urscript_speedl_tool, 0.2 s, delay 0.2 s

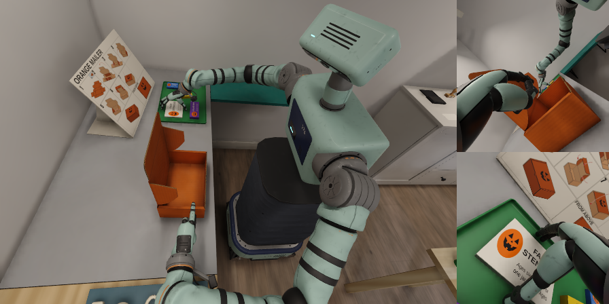R -175 716 820, -3 100 0, -100 -3 -8, 81, tips 13 -18 99, 18 97 100, 3 98 101. L -29 605 210, -5 76 65, 6 65 -76, 0, tips 27 -66 79, 24 -92 102, 5 -33 53. Base. Camera 1486, 11 78 62, 99 -14 0

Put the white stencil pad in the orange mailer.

speedl(in_tool([0.000, 0.000, 0.000, 0.00, 0.00, 0.00]), a=5) # right
rq_move(0) # right
set_thumb([-0.001, 0.051, 0.025]) # right
set_index([0.000, -0.052, 0.017]) # right
set_middle([0.000, -0.053, 0.012]) # right
speedl(in_tool([0.000, 0.000, 0.000, 0.00, 0.00, 0.00]), a=5) # left
rq_move(255) # left
set_thumb([0.000, 0.000, 0.000]) # left
set_index([0.000, 0.000, 0.000]) # left
set_middle([0.000, 0.000, 0.000]) # left
set_base([0.000, 0.000, 0.00])
